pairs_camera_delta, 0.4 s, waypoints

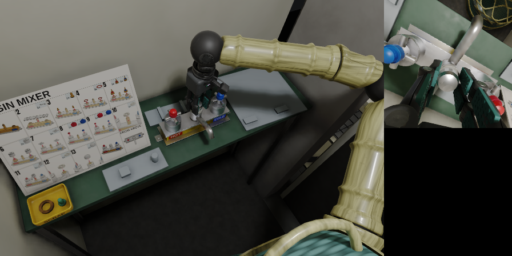R 19 -79 897, -9 54 84, -76 51 -41, 32. Base. Camera 832, 8 -54 -84

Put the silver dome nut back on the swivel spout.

position x=+0 y=+1 z=+2 rotation rx=-2.3 ry=+14.7 rz=+23.0 grip=-11 | base forward=+0 left=+0 turn_left=+0.0
